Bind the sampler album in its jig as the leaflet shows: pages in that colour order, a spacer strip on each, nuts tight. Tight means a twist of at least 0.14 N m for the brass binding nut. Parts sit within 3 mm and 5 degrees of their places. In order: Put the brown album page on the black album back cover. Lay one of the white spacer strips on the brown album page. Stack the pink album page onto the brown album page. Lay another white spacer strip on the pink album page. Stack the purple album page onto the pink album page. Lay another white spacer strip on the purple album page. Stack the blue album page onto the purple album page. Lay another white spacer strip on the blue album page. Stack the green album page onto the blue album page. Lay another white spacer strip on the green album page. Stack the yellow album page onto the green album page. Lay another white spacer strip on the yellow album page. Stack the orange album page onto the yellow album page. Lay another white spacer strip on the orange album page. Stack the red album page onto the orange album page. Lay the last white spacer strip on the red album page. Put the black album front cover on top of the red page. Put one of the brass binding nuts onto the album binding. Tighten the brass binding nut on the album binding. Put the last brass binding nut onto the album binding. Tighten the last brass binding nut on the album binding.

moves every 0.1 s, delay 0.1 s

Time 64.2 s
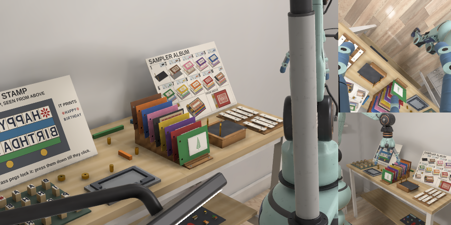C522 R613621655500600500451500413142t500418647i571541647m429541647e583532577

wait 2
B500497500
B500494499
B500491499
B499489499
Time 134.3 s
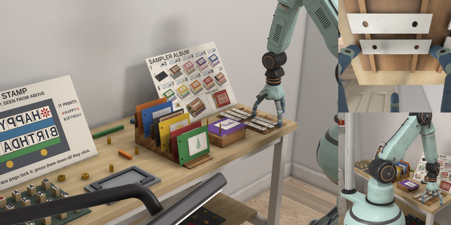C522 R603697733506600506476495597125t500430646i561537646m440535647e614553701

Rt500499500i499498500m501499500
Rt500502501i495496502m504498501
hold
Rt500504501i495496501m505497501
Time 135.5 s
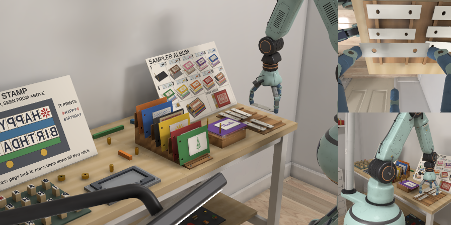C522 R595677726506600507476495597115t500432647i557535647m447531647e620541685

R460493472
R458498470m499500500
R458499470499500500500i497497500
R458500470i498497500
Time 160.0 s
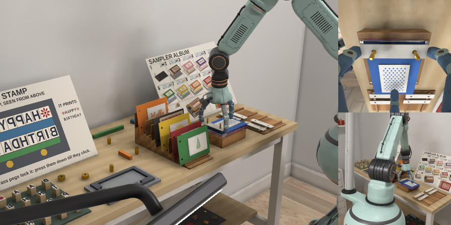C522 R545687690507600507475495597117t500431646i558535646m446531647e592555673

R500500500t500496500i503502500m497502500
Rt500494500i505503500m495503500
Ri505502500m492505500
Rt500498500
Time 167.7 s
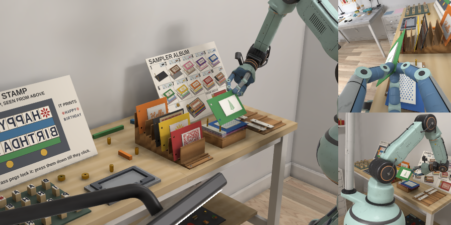C522 R558660703455534417456572553000t500491646i505503645m495503645e610566712

R499510511488501488500
R499511511488501487500
R500511511488501487500
R500512511488502487500
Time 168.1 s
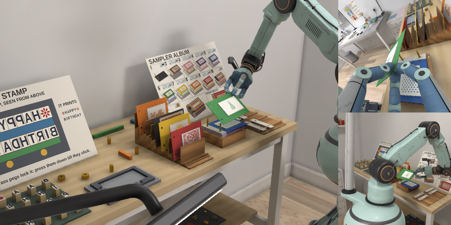C522 R558664707460527413470586541000t500491646i505503645m495503645e607577719

R499513510488502487500
R499513510487501487500
R500513511487501487500
R500513511488501488500
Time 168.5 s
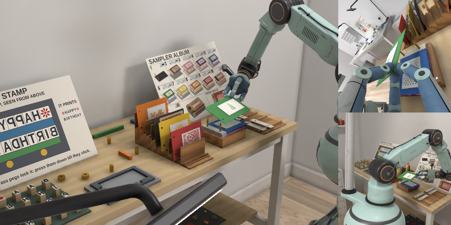C522 R558669711463518409489597523000t500491646i505503645m495503645e605589724

R500512510490501489500
R499511508491501490500
R499507505494501493500
R500504503496501497500
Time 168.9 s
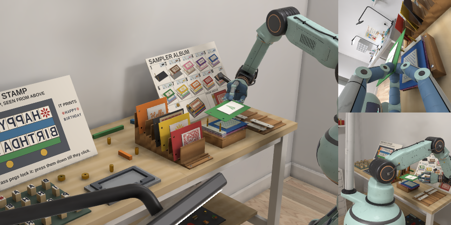C522 R557674716464510407506599508000t500491646i505503645m495503645e605599727

hold
hold
hold
R500500500500500499500
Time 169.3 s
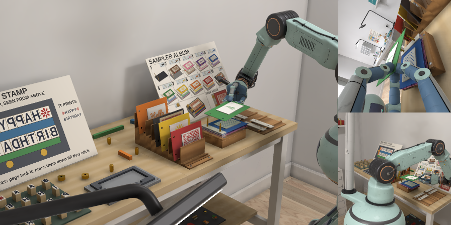C522 R558675716464508407507600506000t500491646i505503645m495503645e605600728

hold
hold
R497502498
R495505496
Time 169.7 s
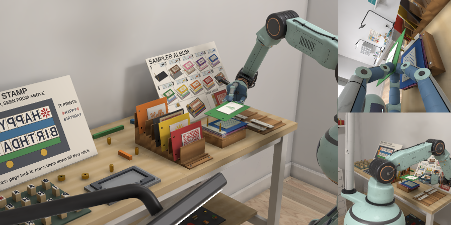C522 R557675716464509407508599506000t500491646i505503645m495503645e605600727

R495507496499500501500
R497507497
R498506498
R499506499
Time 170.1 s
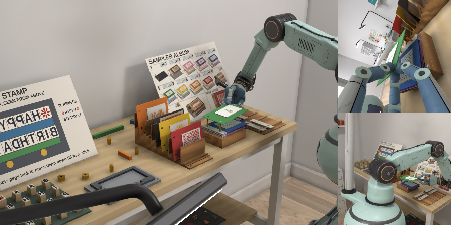C522 R555678714464508407507600505000t500491646i505503645m495503645e603603727

R500507500
R500507501
R500505500
hold
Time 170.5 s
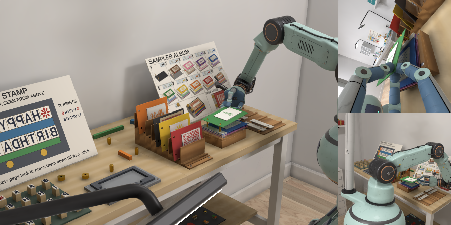C522 R555681714464508407507600505000t500491646i505503645m495503645e603605728

R500500500
hold
hold
R500508500502500498500
R499515499503500497500t500522487i475486479m525486479
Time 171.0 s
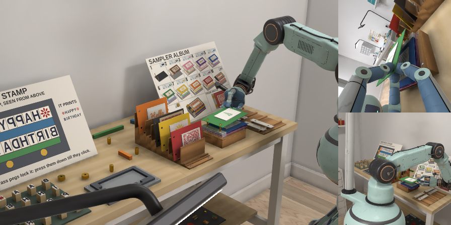C522 R555682714464509407508599507000t500491646i505503645m495503645e603605728

R499511499t500508496i491495494m509495494
Rt500499500i501500500m499500500
R500501500t500497500i502501500m498501500
Rt500495500i504502500m496502500
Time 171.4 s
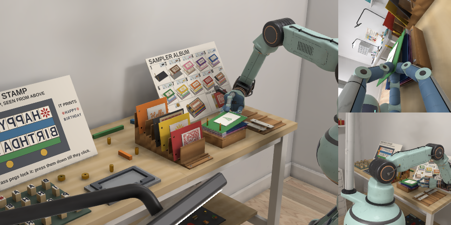C522 R555685714464511407510599508003t500488647i507505646m493505646e603607728

Rt500492499i508504500m492504500
Rt500492499
Rt500497500
Rm497502501
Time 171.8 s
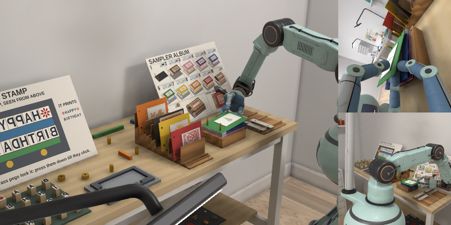C522 R555685714464511407510599508018t500481646i514508646m486508646e603607728

hold
Ri501501500
Rm499500500
hold
R501500501
R503500506
R505499511t500494500i506503500m494503500
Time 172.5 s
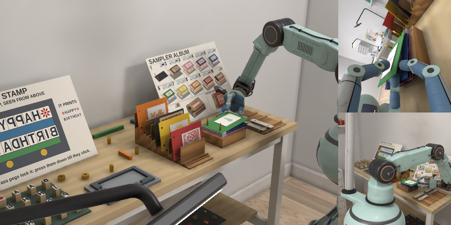C522 R556685715464511407510599508020t500482646i515509646m485509647e603607728

R509496515503499500500t500482500i516509500m484509500
R512492516506498499500t500471500i526514500m475514500
R515487512511496499500t500465500i531518500m469518500
R517485507515494499500t500463500i534519500m466519500
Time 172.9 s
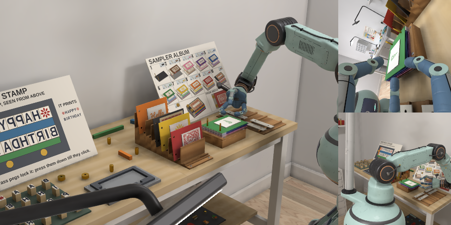C522 R560683721466517408510598515063t500459647i534519647m467519647e607602729

R517489504517493499500t500476500i525515500m475514500
R516495502518492498500t500486499m486508499
R516499502518492498500i505503499m495503499
R515501501518493498500
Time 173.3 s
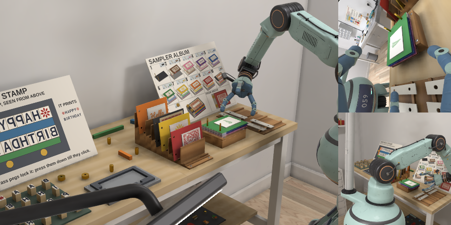C522 R568680723476542412509591541128t500428647i563536647m438536647e609586725

R514502501518493498500t500499500
R514502501518492499500
R514503500517492499500
R515503500518493498500
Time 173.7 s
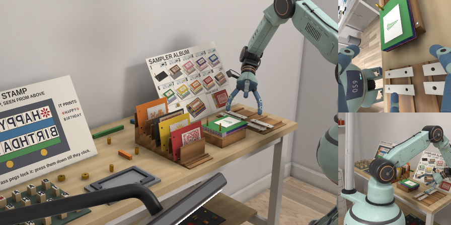C522 R575681724486564425505577564130t500427647i563537647m437536647e610574719

R515503501518493498500
R515503501518493498500
R514503500518493498500
R514503500517493498500
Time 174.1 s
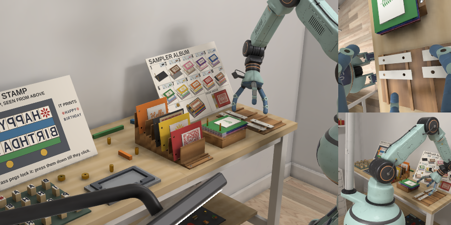C522 R582684724494582444499556583131t500427647i563537647m437536647e612563710

R515504500517493498500
R515504500518493498500
R514503499518493499500
R514504499518493499500
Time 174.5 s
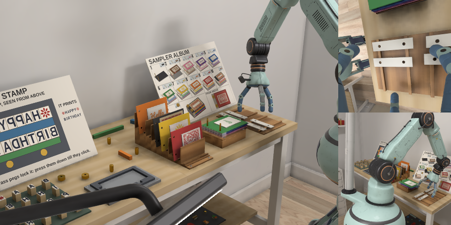C522 R588686725501594467490533594131t500427647i563537647m437536647e614554702

R515504500518493498500
R515504500517494498500
R514504500515495498500
R512503500514495498500
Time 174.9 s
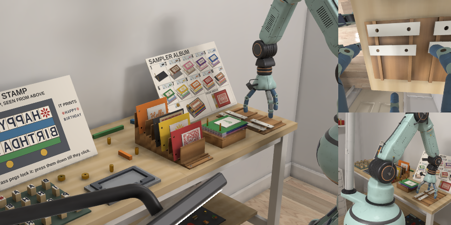C522 R596688726506600496480506598131t500427647i563537647m437536647e615548695

R507502500510496499500
R503501499505498500500
R502501500
hold
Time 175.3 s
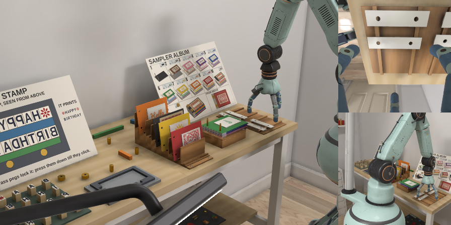C522 R598688726506600505476496597131t500427647i563537647m437536647e616547693

hold
hold
R500512499
R499522499
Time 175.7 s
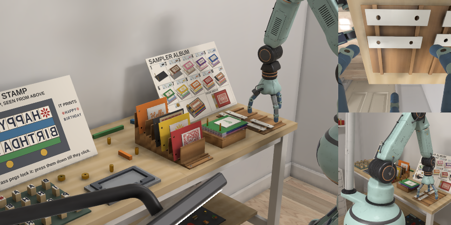C522 R598692726506600505476496597131t500427647i563537647m437536647e614548694

R499521500
R499514500t500506500i496497500m504498500
R499507499
Ri496498500
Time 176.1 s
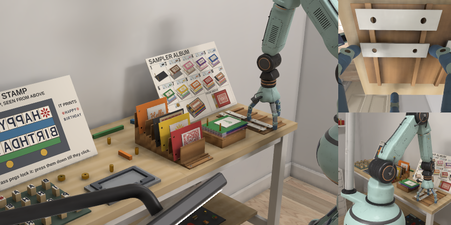C522 R597697726506600505476496597124t500431647i561535646m440535647e611552698

Rt500502500i496498500m503498500
hold
Rt500498500i497498501m501500500
Rt500501501i495496502m503498501
R500499500
R500494500t500504500i493496501m504497500
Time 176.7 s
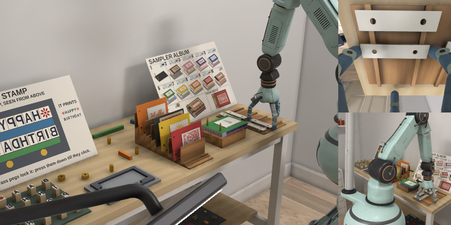C522 R597697726506600505476496597119t500432647i559535647m443533647e611552697

R499485499
R495468496t500504500i496496500m502499500
R490456491
R480460483i498495501
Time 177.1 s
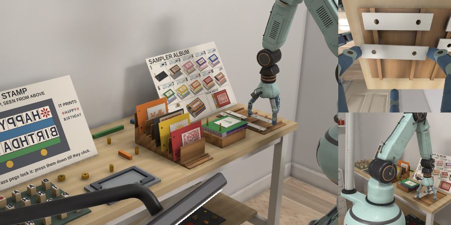C522 R596687725506600506476496597115t500432646i556535647m447531647e617544689

R469470477t500502501i499496501m499501500
R460484474i499496501m498501500
R455494472t500501500i499497500
R455498471t500502500
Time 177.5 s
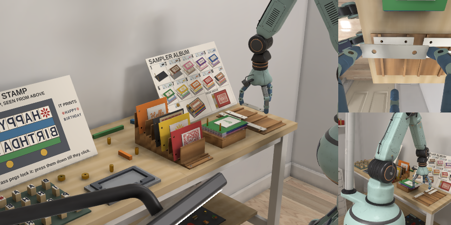C522 R579676713507600506476496597117t500431647i558534647m445531647e615541679

R455499470500500500500t500504501i497496501m501500500
R455499470i496496501m502499500
R456499471t500506501i495495501m503498500
R460499474
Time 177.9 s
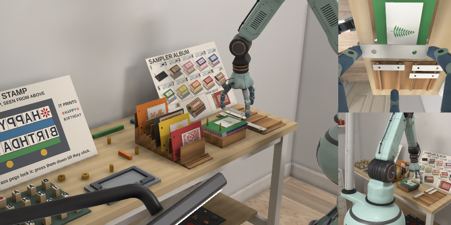C522 R559675700507600507476495597115t500432647i558534647m447531647e606545675

R466500477
R477500484t500504500
R487500492t500503500i496495500m499501500
R495500497t500502500i497496500m498501500
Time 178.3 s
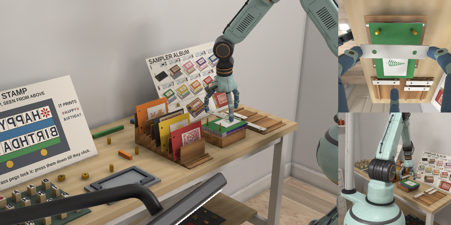C522 R548675693507600506476495597114t500432647i558534647m448530647e600548672

hold
Ri498497500m498501499
Rt500502500
R499500500
R497503497500499500500i498498501m499501500
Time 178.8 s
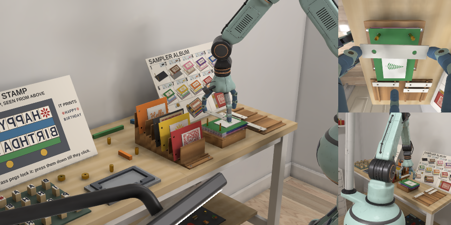C522 R548675692507600506476496597117t500431646i558534646m445531647e600548672

R494506495500498500500m499501500
R493507495
R495507496499499500500
R497506498
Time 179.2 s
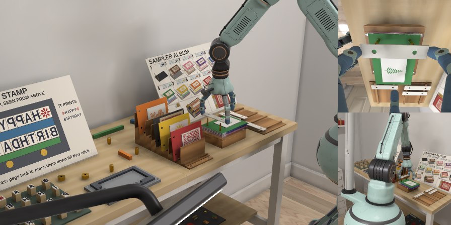C522 R545677690507600506474496597117t500432646i558534646m445532647e597550672

R499504499
R500504499
R500504500
hold
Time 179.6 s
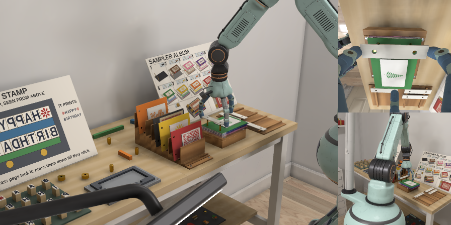C522 R545679690507600505474496597117t500432646i558534646m445532647e596551672

hold
hold
R500501500
R501503500501500500500
R501505500
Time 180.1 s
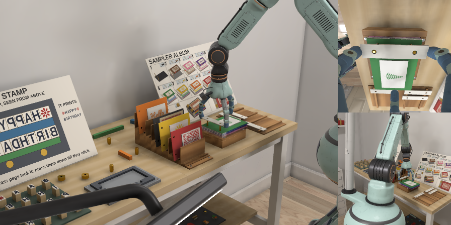C522 R545680690507600506474496596117t500432646i558534646m445532647e596551672

R500507499
R500512500
R500515500t500501500i498498500
R500511500i499499500
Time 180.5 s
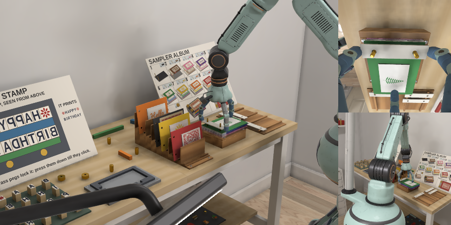C522 R545685690507600506474496596117t500432646i558534646m445532647e593554673

Rt500499500i501501500m499501500
Rt500497500i503502500m497502500
Rt500495500i505502500m495503500
Rt500495500i505502500m493504500
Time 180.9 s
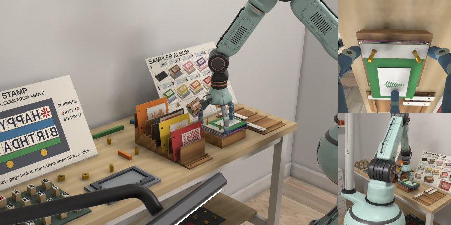C522 R545686690507600506474496596124t500428646i561536646m442534647e593554673

Rt500498500i503501500
hold
hold
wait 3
R501483501499499501500
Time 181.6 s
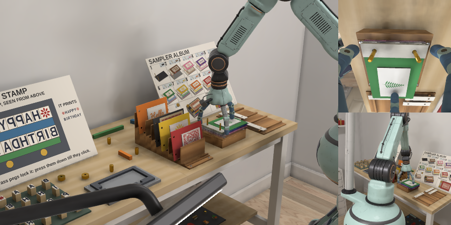C522 R545686690507600506474496596131t500426646i564537646m437537647e593554673

R501468502498499502500
R497469501495498507500
R491479498491496511500
R488486497489495513500
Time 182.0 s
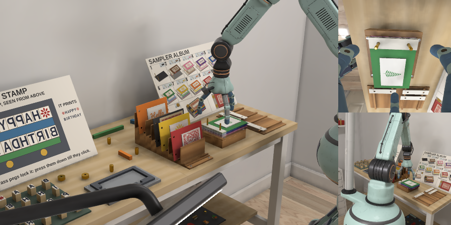C522 R543674690497600499471500596131t500426646i564537646m437537647e602547673

R487492497489494514500t500508501i494496501m504497500
R487494497489494514500t500515501i489493501m510494500
R487496496488495514500t500513500i489494500m510494500
R487497496488495514500i490495500m510494500
